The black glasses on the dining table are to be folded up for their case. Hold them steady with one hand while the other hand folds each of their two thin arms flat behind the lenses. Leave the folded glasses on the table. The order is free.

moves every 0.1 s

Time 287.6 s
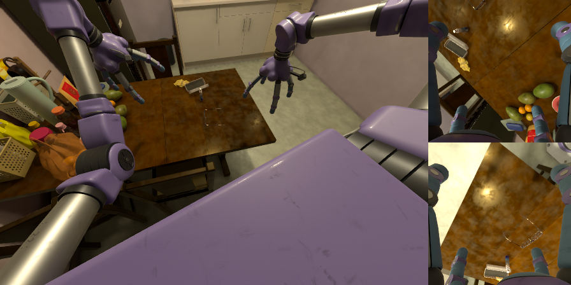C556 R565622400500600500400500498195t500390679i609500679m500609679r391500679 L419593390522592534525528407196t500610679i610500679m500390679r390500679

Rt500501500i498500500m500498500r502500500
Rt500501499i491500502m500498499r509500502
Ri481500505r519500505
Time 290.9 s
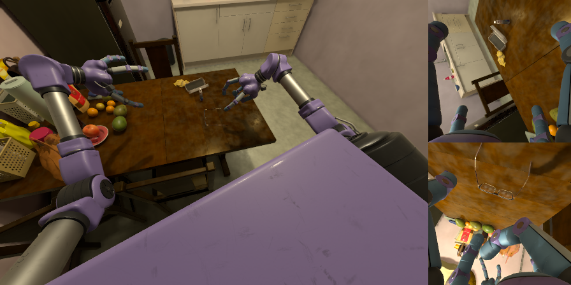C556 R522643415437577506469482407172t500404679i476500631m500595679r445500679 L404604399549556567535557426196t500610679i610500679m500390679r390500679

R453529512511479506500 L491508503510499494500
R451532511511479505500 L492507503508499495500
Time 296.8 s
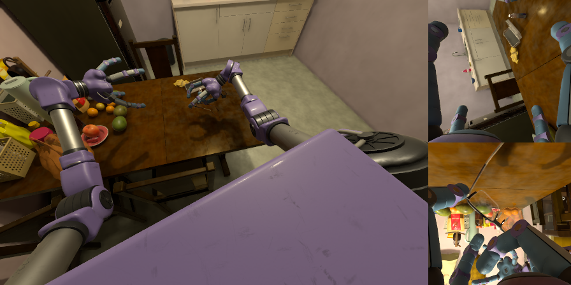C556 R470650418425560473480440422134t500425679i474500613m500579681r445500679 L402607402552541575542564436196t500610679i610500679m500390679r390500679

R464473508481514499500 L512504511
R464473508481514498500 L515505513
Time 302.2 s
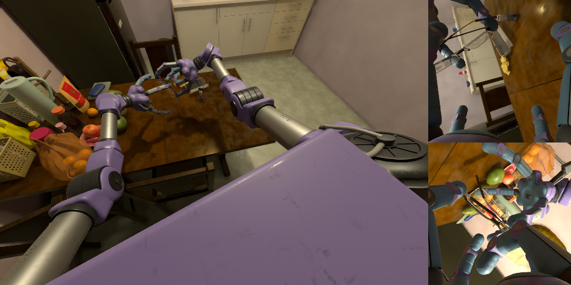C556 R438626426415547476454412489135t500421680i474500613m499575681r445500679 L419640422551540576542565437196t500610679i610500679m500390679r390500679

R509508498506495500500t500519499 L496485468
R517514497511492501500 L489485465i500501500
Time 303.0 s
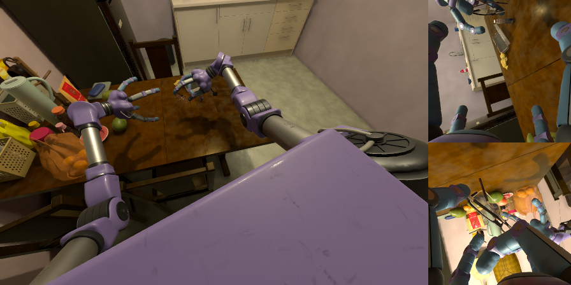C556 R458642421421555473468426441134t500426680i474500613m500580681r445500679 L410631401551540576543565437196t500610679i610500679m500390679r390500679

R536526492519486502500
R536527492518486501500
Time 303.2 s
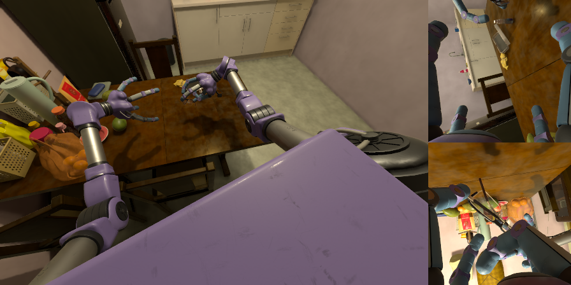C556 R466647419423558473475435428134t500426680i474500613m500580681r445500679 L410631401551540576543565437196t500610679i610500679m500390679r390500679

R535526492518486501500
R534526492519486501500
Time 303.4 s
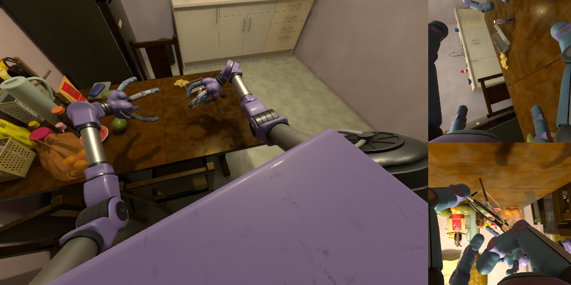C556 R473653418425561474484445418134t500426680i474500613m500580681r445500679 L410631401551540576543565437196t500610679i610500679m500390679r390500679

R533526492519486502500
R532526492518486502500
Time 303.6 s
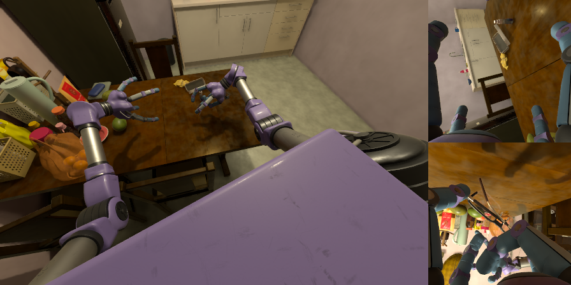C556 R480659416427564475493457410134t500426680i474500613m500580681r445500679 L410631401551540576543565437196t500610679i610500679m500390679r390500679

R531526493518486501500
R528525493518486501500
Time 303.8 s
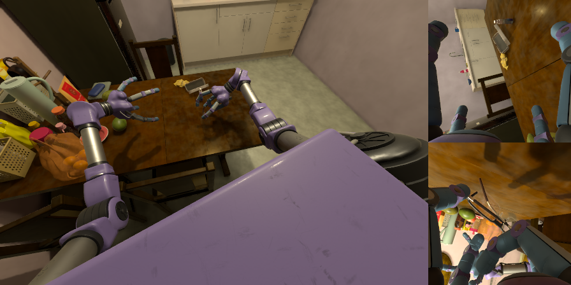C556 R487664415429566477503470405134t500426680i474500613m500580681r445500679 L410631401551540576543565437196t500610679i610500679m500390679r390500679

R526525494519486502500
R524525495518487502500
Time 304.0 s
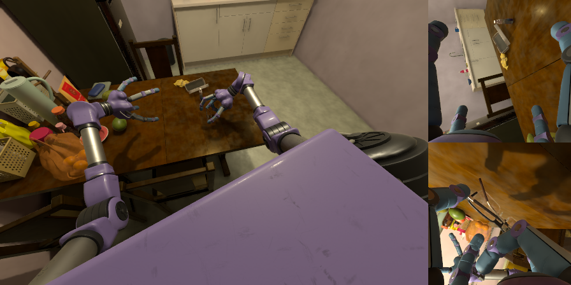C556 R492670413430569479513483402134t500426680i474500613m500580681r445500679 L410631401551540576543565437196t500610679i610500679m500390679r390500679

R521524495516489501500
R516521496511492501500
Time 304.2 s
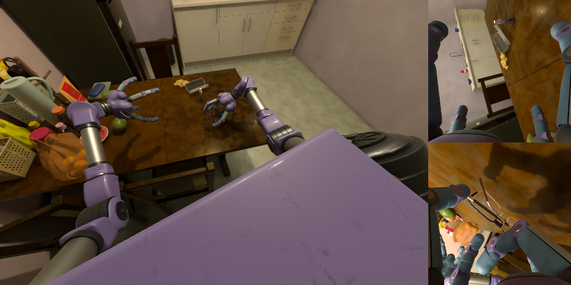C556 R497675412432570481522495403134t500426680i474500613m500580681r445500679 L410631401551540576543565437196t500610679i610500679m500390679r390500679

R512518497
R509515498
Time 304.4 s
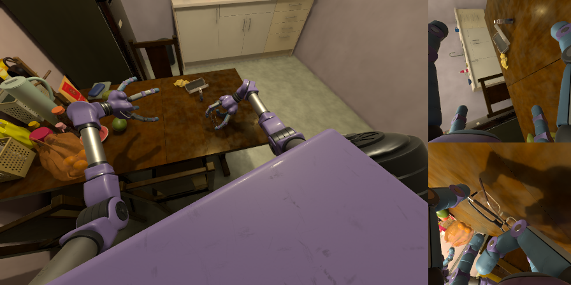C556 R500679412432571482525500403134t500426680i474500613m500580681r445500679 L410631401551540576543565437196t500610679i610500679m500390679r390500679

R506511499
R503506500
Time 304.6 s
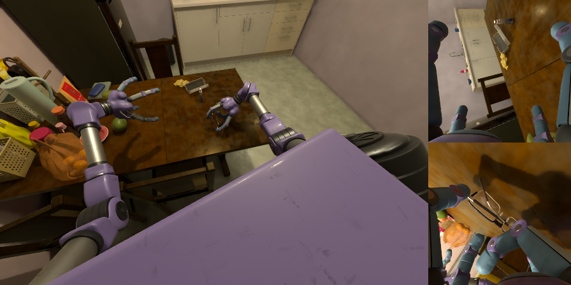C556 R501681411432571482525499403134t500426680i474500613m500580681r445500679 L410631401551540576543565437196t500610679i610500679m500390679r390500679

R501502500501500500500
hold
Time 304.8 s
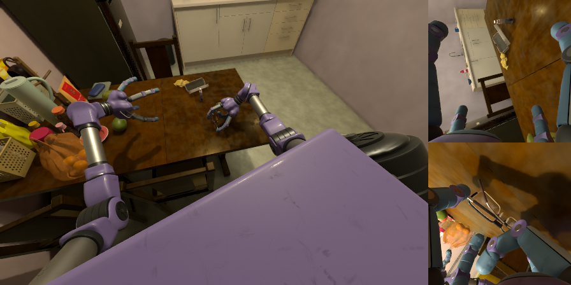C556 R501682412432571482525500403134t500426680i474500613m500580680r445500679 L410631401551540576543565437196t500610679i610500679m500390679r390500679

hold
hold
Rt500489500m500504501
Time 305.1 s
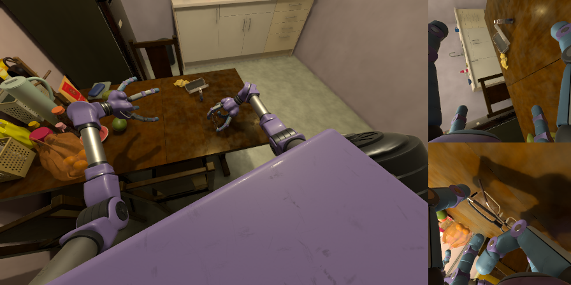C556 R501682412432571483525501403134t500426680i474500613m499580680r445500679 L410631401551540576543565437196t500610679i610500679m500390679r390500679

R500501500t500492501
Rt500492501m500504501
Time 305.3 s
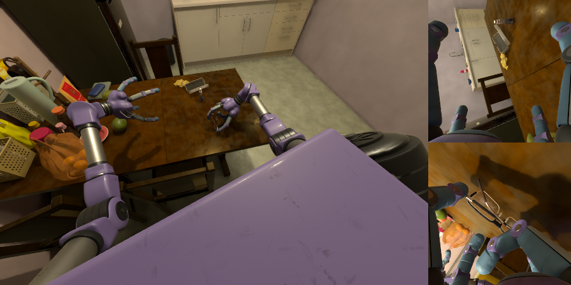C556 R501682411432571483525500403143t500420680i474500613m499582681r445500679 L410631401551540576543565437196t500610679i610500679m500390679r390500679

Rt500494501m500506500
Rt500495501m501508500
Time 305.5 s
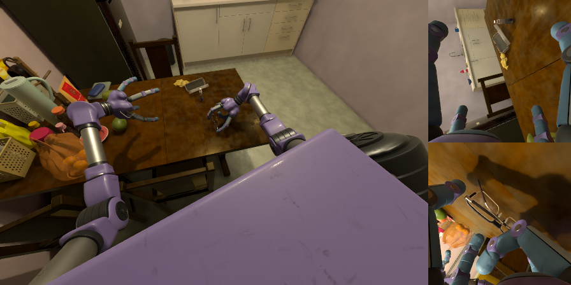C556 R501682411432571482525500403148t500417681i474500613m499585682r445500679 L410631401551540576543565437196t500610679i610500679m500390679r390500679

Rt500494501m501509499
Rt500494500m501508499
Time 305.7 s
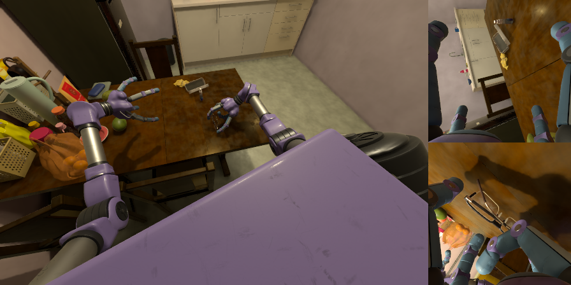C556 R501682411432571482525500403158t500413681i474500613m500590681r445500679 L410631401551540576543565437196t500610679i610500679m500390679r390500679

Rt500494500m500508499
Rt500494500
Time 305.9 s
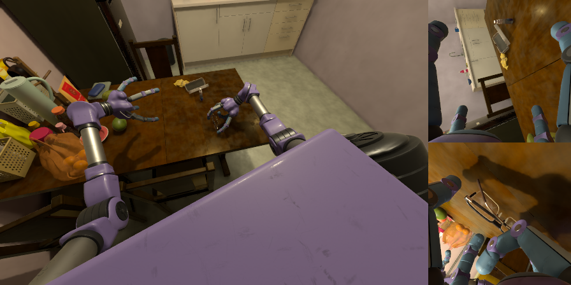C556 R501682411432571482525500403166t500409681i474500613m500595681r445500679 L410631401551540576543565437196t500610679i610500679m500390679r390500679

Rt500494500m500505499
Rt500494500m500505500
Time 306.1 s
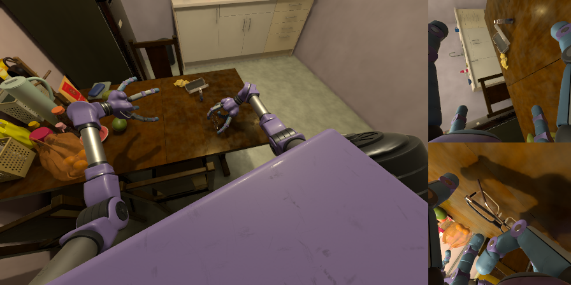C556 R501682411432571482525500403173t500405681i474500613m500598680r445500679 L410631401551540576543565437196t500610679i610500679m500390679r390500679

Rt500494500m500505500
Rt500494500m500504500
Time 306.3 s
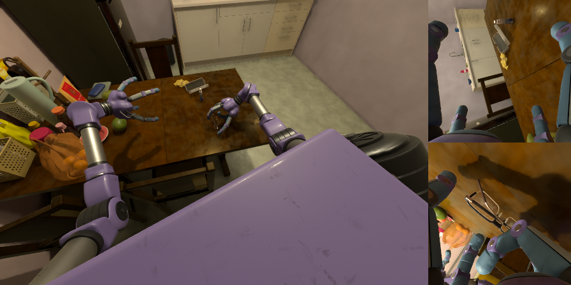C556 R501682411432571482525500403179t500402681i474500613m500601680r445500679 L410631401551540576543565437196t500610679i610500679m500390679r390500679

R500495500t500491499m500507499
R500485500t500490498m500507499
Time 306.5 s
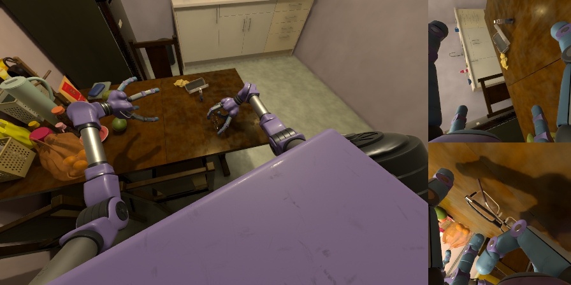C556 R501681411432571482525500403188t500396681i474500613m500604680r445500679 L410631401551540576543565437196t500610679i610500679m500390679r390500679

R502473501t500489497
R504464501t500492497m500502499
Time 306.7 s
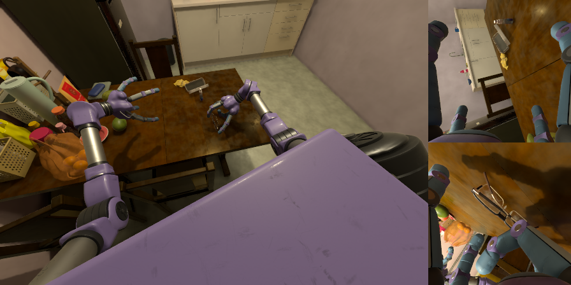C556 R501676412432571483525500403195t500389679i474500613m500609679r445500679 L410631401551540576543565437196t500610679i610500679m500390679r390500679

R506458501
R507457501
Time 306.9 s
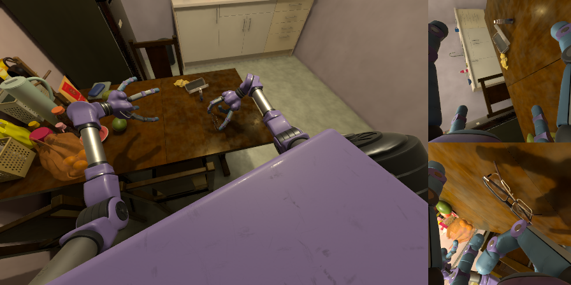C556 R503667412432571483525501403195t500385678i474500613m500609679r445500679 L410631401551540576543565437196t500610679i610500679m500390679r390500679

R507461502
R507469502
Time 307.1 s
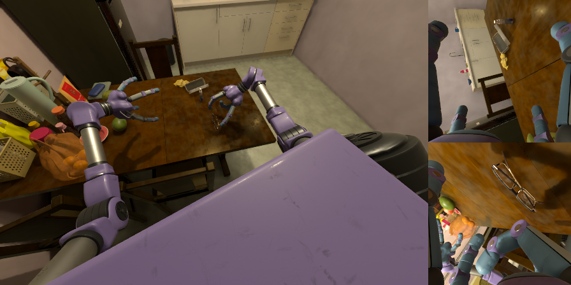C556 R504659412432571483525500403195t500384677i474500613m500609679r445500679 L410631401551540576543565437196t500610679i610500679m500390679r390500679

R505479502
hold
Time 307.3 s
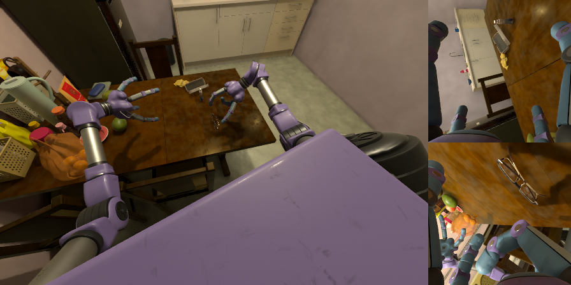C556 R505654413432571483525501403195t500384677i474500613m500609679r445500679 L410631401551540576543565437196t500610679i610500679m500390679r390500679

hold
hold
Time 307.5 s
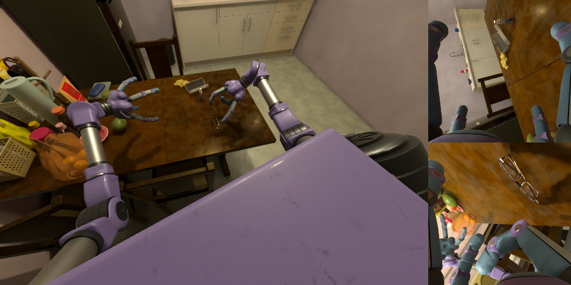C556 R505653413432571483525500403195t500384677i474500613m500609679r445500679 L410631401551540576543565437196t500610679i610500679m500390679r390500679

hold
hold
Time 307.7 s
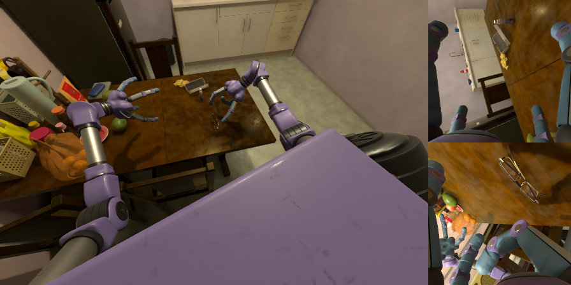C556 R505653413432571482525500403195t500384677i474500613m500609679r445500679 L410631401551540576543565437196t500610679i610500679m500390679r390500679

hold
hold
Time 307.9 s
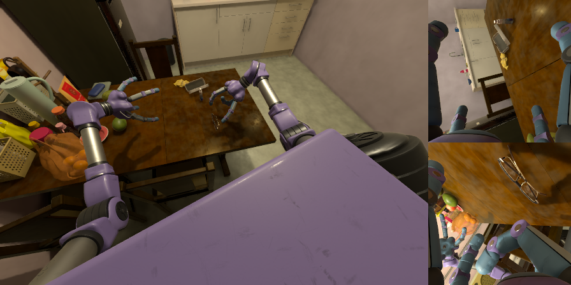C556 R505653413432571482525500403195t500384677i474500613m500609679r445500679 L410631401551540576543565437196t500610679i610500679m500390679r390500679

hold
hold
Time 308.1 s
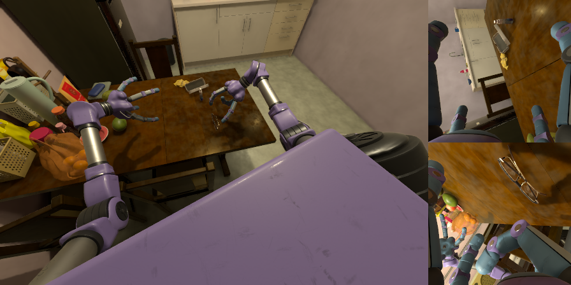C556 R505653413432571482525500403195t500384677i474500613m500609679r445500679 L410631401551540576543565437196t500610679i610500679m500390679r390500679

hold
hold
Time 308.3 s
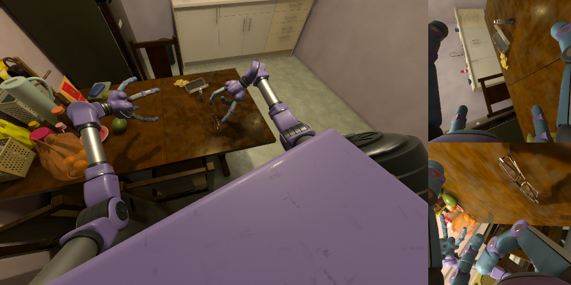C556 R505653413432571482525500403195t500384677i474500613m500609679r445500679 L410631401551540576543565437196t500610679i610500679m500390679r390500679

done
